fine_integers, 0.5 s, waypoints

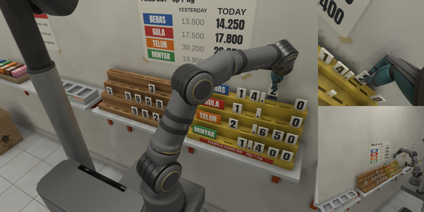R 557 -219 1111, 7 0 -100, 100 -7 7, 0, tips 13 31 105, 14 45 106, 6 36 60. Base. Camera -283 -259 1585, 67 46 -57, 51 -86 -9
55710,-21851,111134,22618,21086,809,0,1259,3100,10496,1360,4513,10595,571,3646,6007,0,0,0

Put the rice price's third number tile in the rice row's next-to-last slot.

55732,-21817,110295,22571,21115,754,0,1262,3441,10488,1356,4174,10491,569,3645,5995,-2,-6,1
